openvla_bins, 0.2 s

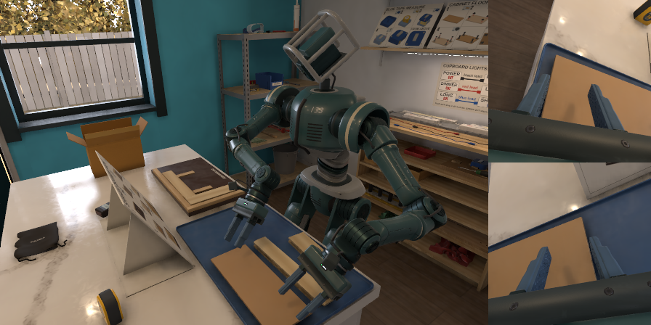R -30 224 887, -48 85 -21, -50 -7 86, 54. L 108 309 681, -69 72 8, -52 -57 64, 54. Base. Camera 626, -3 -92 -40

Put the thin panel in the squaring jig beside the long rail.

124 141 130 127 128 128 126 125 141 130 127 128 127 126 128 128 128
